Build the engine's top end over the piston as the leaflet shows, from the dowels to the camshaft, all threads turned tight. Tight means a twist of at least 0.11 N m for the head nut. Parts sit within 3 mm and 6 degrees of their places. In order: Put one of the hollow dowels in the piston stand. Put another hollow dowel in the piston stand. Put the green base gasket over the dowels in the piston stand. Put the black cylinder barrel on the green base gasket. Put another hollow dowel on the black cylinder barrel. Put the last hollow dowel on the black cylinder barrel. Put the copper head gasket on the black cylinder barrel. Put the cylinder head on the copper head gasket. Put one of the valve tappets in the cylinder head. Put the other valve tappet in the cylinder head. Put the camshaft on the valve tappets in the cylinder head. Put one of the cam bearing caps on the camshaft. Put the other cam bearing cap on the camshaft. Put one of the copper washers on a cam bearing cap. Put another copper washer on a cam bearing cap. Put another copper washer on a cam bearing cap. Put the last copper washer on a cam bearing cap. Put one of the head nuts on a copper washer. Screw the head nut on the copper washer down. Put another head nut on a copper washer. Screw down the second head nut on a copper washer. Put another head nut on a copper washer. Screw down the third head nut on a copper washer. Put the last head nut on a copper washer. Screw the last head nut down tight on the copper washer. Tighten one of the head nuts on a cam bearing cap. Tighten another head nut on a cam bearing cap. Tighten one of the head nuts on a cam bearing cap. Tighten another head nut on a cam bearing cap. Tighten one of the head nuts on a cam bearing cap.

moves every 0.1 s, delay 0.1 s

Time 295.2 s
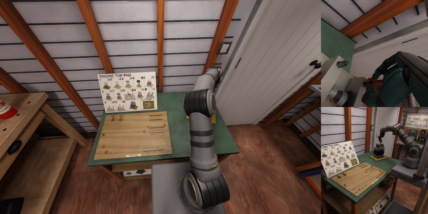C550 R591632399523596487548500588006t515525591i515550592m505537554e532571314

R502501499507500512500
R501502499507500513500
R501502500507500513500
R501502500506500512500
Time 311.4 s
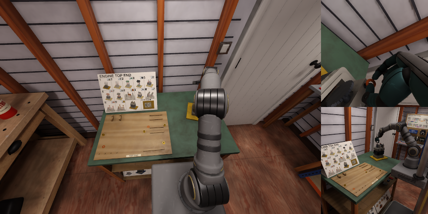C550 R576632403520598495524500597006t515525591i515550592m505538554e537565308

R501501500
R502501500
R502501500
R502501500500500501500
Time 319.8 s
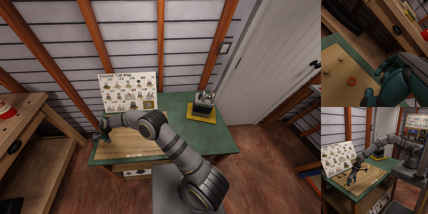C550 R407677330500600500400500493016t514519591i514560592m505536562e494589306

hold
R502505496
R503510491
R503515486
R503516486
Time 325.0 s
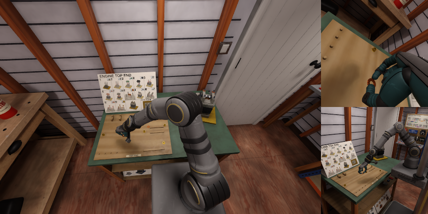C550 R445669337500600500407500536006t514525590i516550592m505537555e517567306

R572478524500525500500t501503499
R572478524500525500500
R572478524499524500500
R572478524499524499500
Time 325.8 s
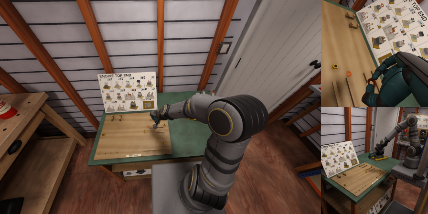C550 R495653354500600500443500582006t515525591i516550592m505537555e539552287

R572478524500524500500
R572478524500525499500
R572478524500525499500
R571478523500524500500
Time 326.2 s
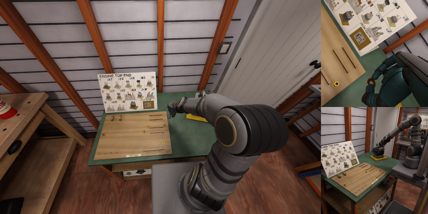C550 R520646362499600500470500595006t515525591i516550592m505537555e540549279

R572478523500524500500
R572478524500524500500
R572478524500525499500
R572478524500525499500
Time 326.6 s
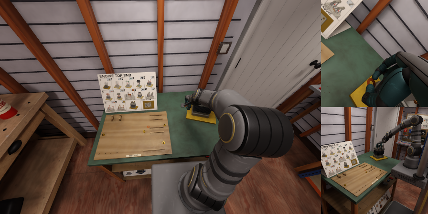C550 R545638370499600500499500600006t515525591i516550592m505537555e541549278

R571479524500525499500
R570480524500524499500
R568482523500523499500
R562486521500521499500
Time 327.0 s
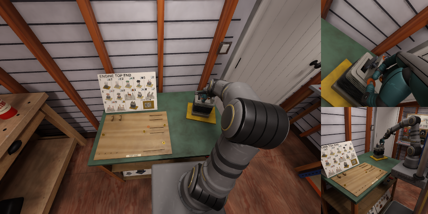C550 R569630378499600500528501596006t515525591i516550592m505537555e545551283

R552490517500518500500
R537497513501513500500
R521506508
R509510504500503499500
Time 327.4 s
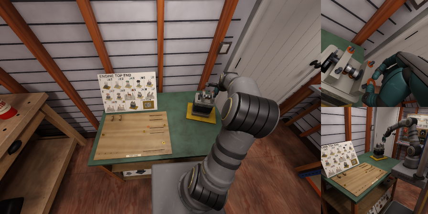C550 R587628384499600500547501588006t515525591i516550592m505537555e549554291

hold
hold
R500501500
hold
hold
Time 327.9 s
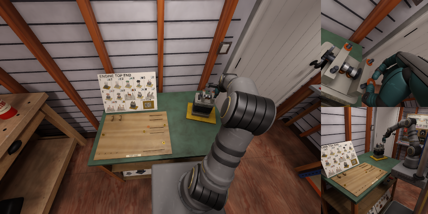C550 R588630385500600500548500587006t515525591i516550592m505537555e549556293

hold
hold
R499500500
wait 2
Ri500495497
hold
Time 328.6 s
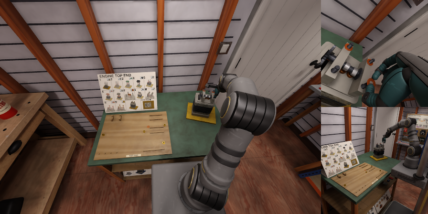C550 R588630384500600500548500587006t515525591i516550592m505537555e549555293

hold
R499501502497500493500
R498503503493500486500
R496505504490499481500
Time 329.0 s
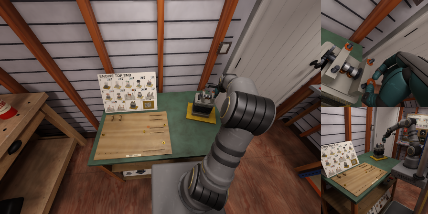C550 R588630384501600499549500587006t515525591i515550591m505537555e549556293

R497505503490500481500
R498503502493500486500
R499502501
R500501500
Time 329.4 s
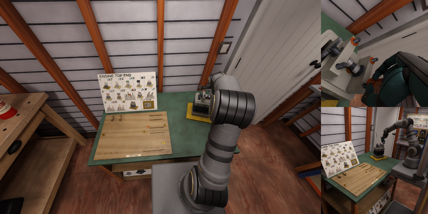C550 R587632385522597488548500588006t515525591i515550591m505537555e543557297

hold
R502501500
R502500500
R502500499500500501500
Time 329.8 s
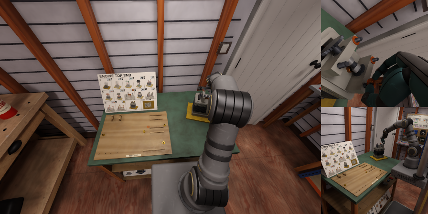C550 R587632385524596487548500588006t515525591i515550591m505537555e542557298

R502500499501500502500
R502501499503500506500
R502501499505500509500
R502501499506500512500
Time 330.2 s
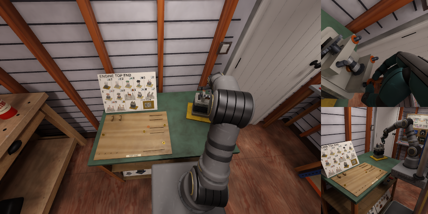C550 R588632385522597488548500588006t515525591i515550591m505537555e543557297

R501501500507500513500
R501502500507500513500
R501502500507500512500
R501501500505500508500
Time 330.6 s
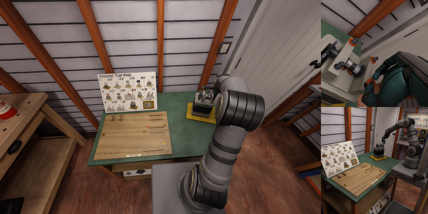C550 R588633385507600496548500588006t515525591i515550591m505537555e547556295

hold
hold
hold
hold
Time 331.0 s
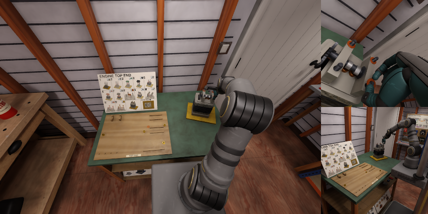C550 R588633385500600500548499588006t515525591i515550591m505537555e550556294

R500504500
R500507500
R500507500
hold
hold
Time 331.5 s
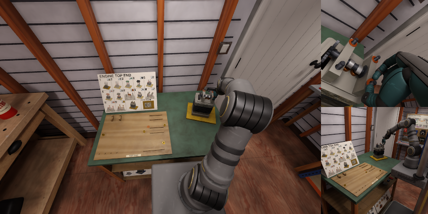C550 R588635385500600500548500588006t515525591i515550591m505537555e550556294

hold
Rt500503499i501497499
Rt500501500i500499500
Rt500499500i500501500
Rt500498500i500502500
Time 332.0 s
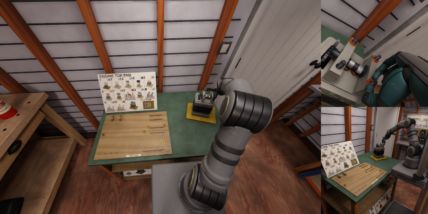C550 R588635385500600500548500588006t515525591i515549591m505537555e550556294

Rt500497500i500503500
Rt499495500i499507500m500499503
Rt499498499m500500505
Rm500500505
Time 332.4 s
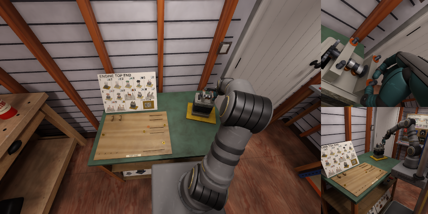C550 R588635385500600500548500588011t515521591i515553591m505537555e550556294

R500499500m500500505
R500495500i500501500
R500490500
R500484501
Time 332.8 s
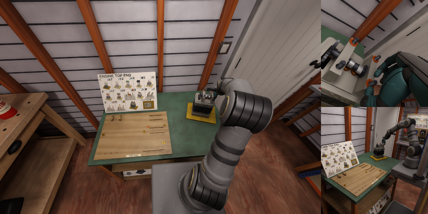C550 R588635385500600500548500588014t514521590i514557591m505536561e550556294

R500480501
R500478500
R501480500
R501486500
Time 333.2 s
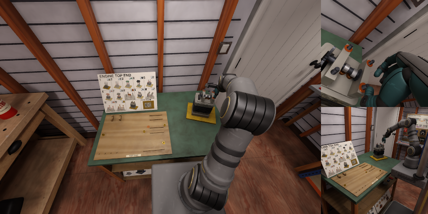C550 R587629385500600500548499588014t514521590i514558591m505536562e549555292

hold
hold
hold
R490502497499502501500t500498500i500502500
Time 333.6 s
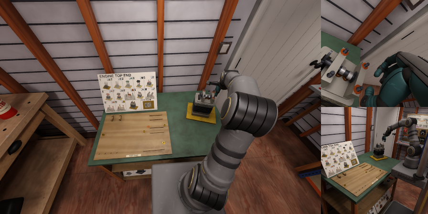C550 R588625385500600500548500588014t514521590i514558591m505536562e549555291

R478503494498504502500
R461505490496507503500
R450507488494510504500
R440515485492512505500
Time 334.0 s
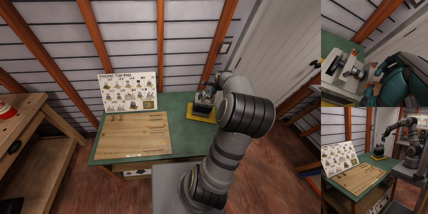C550 R579627383498600498553503585016t514519590i514559591m505536562e546554290

R435522484492513506500
R433529483492514506500
R433533482493514506500
R433535482494514505500
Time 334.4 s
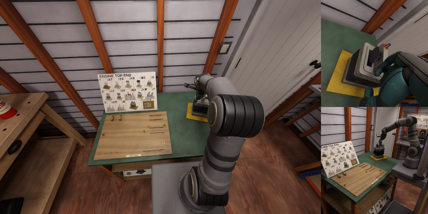C550 R556634377490599489565515575016t514519590i514560591m505536562e539553289

R433536482496513504500
R433535482498513502500
R434535482500513500500
R433535482502514498500
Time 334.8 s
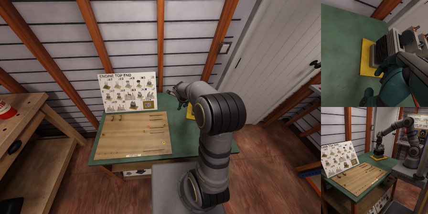C550 R532647370484598487575520563016t514519590i514560591m505536562e532554291

R433535481503514496500
R432535481504513494500
R432535481505513493500
R432534482505513492500
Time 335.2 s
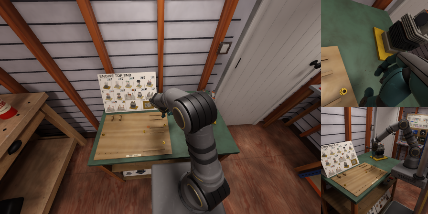C550 R509659364488599493585514550016t514519590i514560591m505536562e521559296

R435533482505513492500
R442530484503512493500
R452527487502510495500
R468523491501507497500
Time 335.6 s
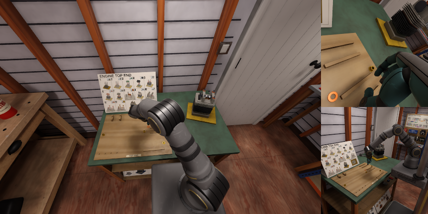C550 R487671358498600499593503537016t514519590i514560591m505536562e504570300

R483520495
R495513498
hold
R501501501
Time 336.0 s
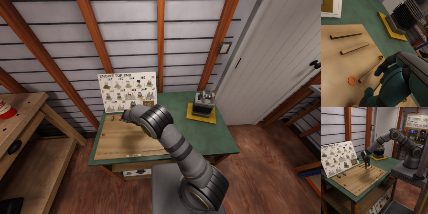C550 R480677356500600500595500533016t514519590i514560591m505536562e497579302

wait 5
R502499500
hold
hold
hold
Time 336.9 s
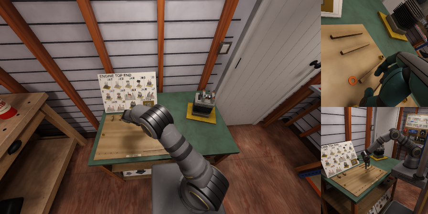C550 R480677356500600500594501533016t514519590i514560591m505536562e497579302

R499505505
R497511510
R496515514
R496516514
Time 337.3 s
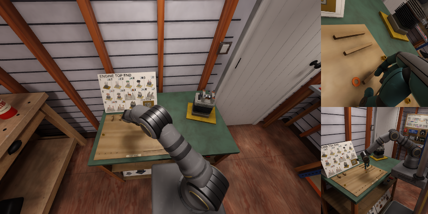C550 R480680358500600500594501533016t514519590i514560591m505536562e497580303

R498515510501500500500
R500514505
R501511501
R501508500500500500500
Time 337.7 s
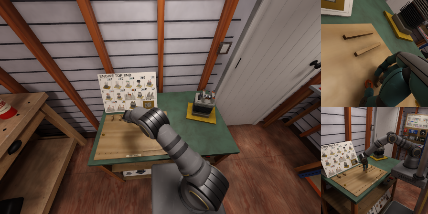C550 R479685361500600500595500533016t514519590i514560591m505536562e495587306

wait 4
R501500500
R501501500t500502500i500498500
Rt500505500i500495500
hold
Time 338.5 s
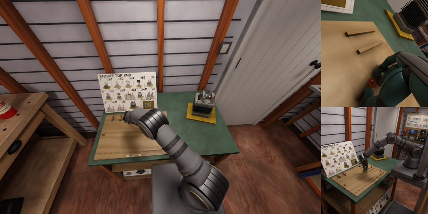C550 R479687361500600500595500533016t514519590i514559591m505536562e494588306

Ri500496500
Rt500502500i500496500
Ri500496501
Rt500502500i500496501
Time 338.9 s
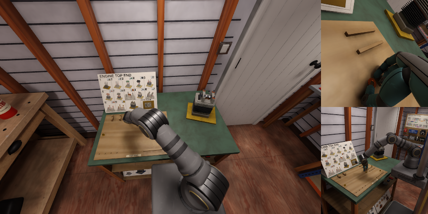C550 R479687361500600500595500533009t514524590i515554591m505536562e494588306

Rt500503500i500496501
R500501500t500503500i500496500
Rt500499500i500499500
Rt500501499i500497499m500500499
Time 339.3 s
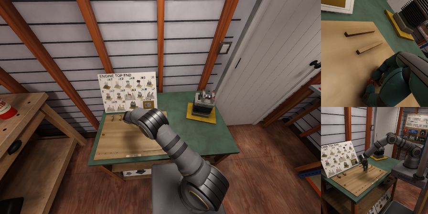C550 R479687362500600500595500533005t514526591i515551592m505536562e494588306

R500501500t501503498i501497498m500500497
Ri501496499
Rt501504499m500500497
Rm500500497
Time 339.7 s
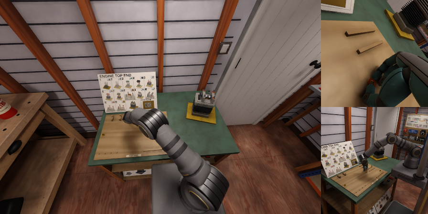C550 R479687361500600500595500533006t515525590i515550591m505537560e494588306

hold
Rm500500497
hold
R501499500
R501496500
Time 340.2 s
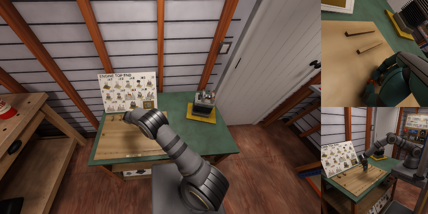C550 R479687361500600500595500533006t515525591i516550592m505537556e494588306

R501493501
R501490501
R502488501
R505485501500499500500t500504498m500501499
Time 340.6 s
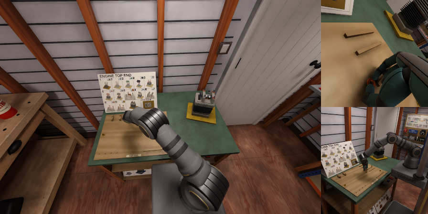C550 R479685361500600500595500533006t515525591i516550592m505537555e495587306

R511481503500497501500
R525476507499493503500
R539472512498489505500
R552468516496485507500
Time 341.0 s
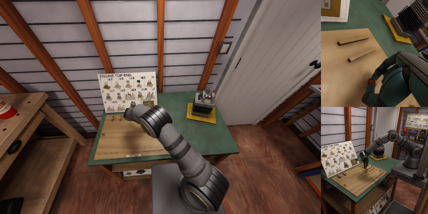C550 R482679362499600500593501536006t515525591i516550592m505538554e498581304

R560465518495482508500
R564463519494481509500
R565462519494481508500
R565462519495481506500
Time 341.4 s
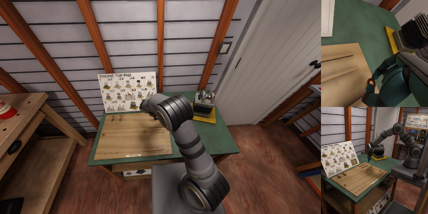C550 R501667368490599493584512553006t515525591i516550592m505538554e513566302

R565462519496481504500
R564462519498481502500
R564462519499481500500
R563462518502480498500
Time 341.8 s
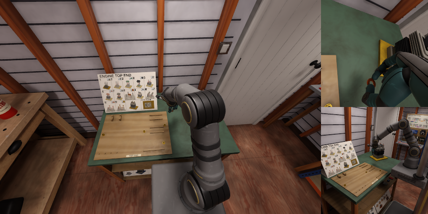C550 R523654374486598486569520570006t515525591i516550592m505538554e528558298

R563462518504480497500
R563462518507480496500
R563462518508481495500
R561463517509481495500
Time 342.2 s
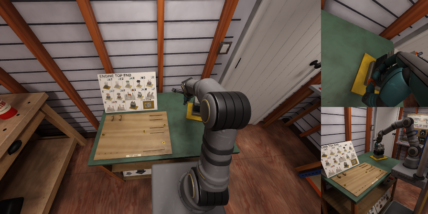C550 R545641381492599487550515585006t515525591i516550592m505538554e538555293

R558465516509482495500
R551474514508484496500
R543484511506487497500
R528498508504491499500
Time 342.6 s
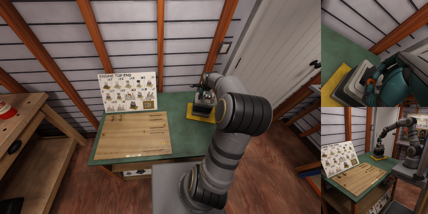C550 R566629387499600497532504595006t515525591i516550592m505538554e546554290

R515508504
R505510502
R501506500
hold
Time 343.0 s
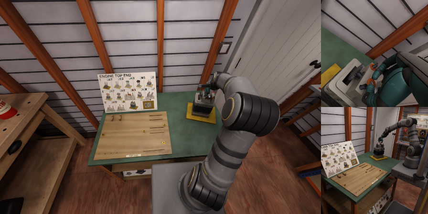C550 R573630389500600500524500597006t515525591i516550592m505538554e550555292

hold
hold
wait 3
R499501500
hold
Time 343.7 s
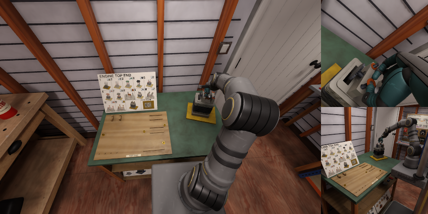C550 R573630388500600500524500597006t515525591i516550592m505538554e550555292

hold
hold
R502501500501499507500
R503503500503499515500
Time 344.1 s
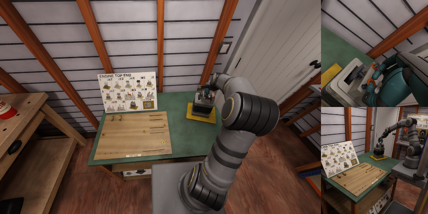C550 R573630388500600500524500597006t515525591i516550592m505538554e550555292

R504505500504500521500
R504505500505500521500
R503504500504500515500
hold
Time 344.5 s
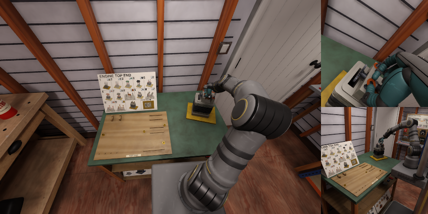C550 R573632388478597505523501597006t515525591i516550592m505538554e557557291

R500502500501500503500
hold
R499501501
R499500501
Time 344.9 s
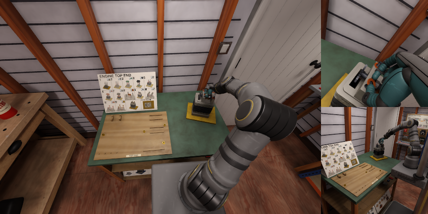C550 R573632388473596506523500597006t515525591i516550592m505538554e560558291

R498500501500500499500
R498500501499500497500
R498501501498500493500
R498501501497500490500
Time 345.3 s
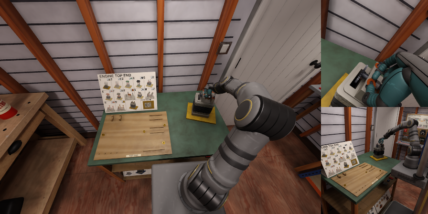C550 R573633389475597506523500597006t515525591i516550592m505538554e559558291

R498501501497500487500
R499501501497500486500
R499501500497500486500
R500501500497500487500
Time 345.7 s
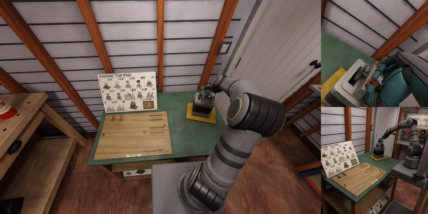C550 R573633389490599502523500597006t514525591i516550592m505538554e554556292

R500501500498500491500
R500500501499500495500
hold
hold
